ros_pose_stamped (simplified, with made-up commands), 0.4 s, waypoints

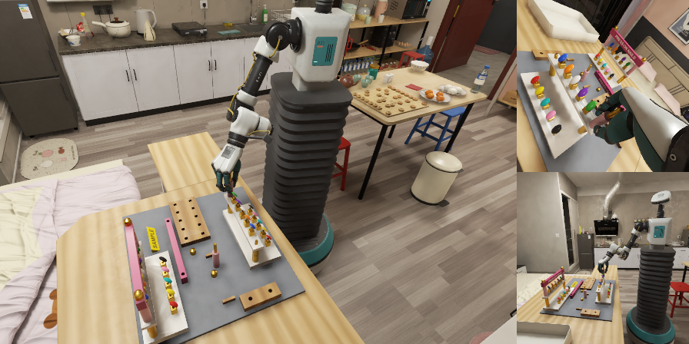R 459 -416 146, 7 1 -100, 72 -69 5, 17, tips 15 29 125, 24 60 127, 6 61 125, -10 43 56, -22 42 50. Base. Camera 1205 -486 801, -77 17 -62, 18 98 5
pose: {position: {x: 0.4589, y: -0.4159, z: 0.1465}, orientation: {x: 0.919, y: 0.393, z: 0.036, w: 0.011}}
gripper: {position: 0.0167}
thumb: {thumb_x: 0.0146, thumb_y: 0.0291, thumb_z: 0.1251}
index: {index_x: 0.0242, index_y: 0.0605, index_z: 0.1268}
middle: {middle_x: 0.0062, middle_y: 0.0610, middle_z: 0.1253}
ring: {ring_x: -0.0102, ring_y: 0.0427, ring_z: 0.0555}
little: {little_x: -0.0219, little_y: 0.0417, little_z: 0.0504}
base: {forward: 0.0000, left: 0.0000, turn_left: 0.000}

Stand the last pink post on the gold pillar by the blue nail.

pose: {position: {x: 0.4591, y: -0.4159, z: 0.1462}, orientation: {x: 0.919, y: 0.393, z: 0.036, w: 0.011}}
gripper: {position: 0.0345}
thumb: {thumb_x: 0.0146, thumb_y: 0.0220, thumb_z: 0.1249}
index: {index_x: 0.0235, index_y: 0.0716, index_z: 0.1249}
middle: {middle_x: 0.0062, middle_y: 0.0707, middle_z: 0.1251}
ring: {ring_x: -0.0101, ring_y: 0.0403, ring_z: 0.0629}
little: {little_x: -0.0221, little_y: 0.0409, little_z: 0.0556}
base: {forward: 0.0000, left: 0.0001, turn_left: 0.000}
